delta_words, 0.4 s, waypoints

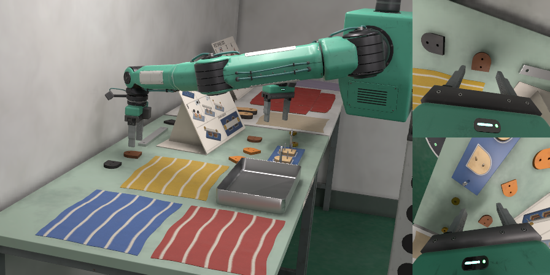R 279 497 2141, 0 100 -1, -86 0 -51, 71. L -198 558 1957, -1 100 0, 18 0 98, 74. Base. Camera 614, 2 26 96, 100 -6 0

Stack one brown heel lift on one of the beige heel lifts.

R left 27 down 10 away 59 cw 25 L right 0 B500500500
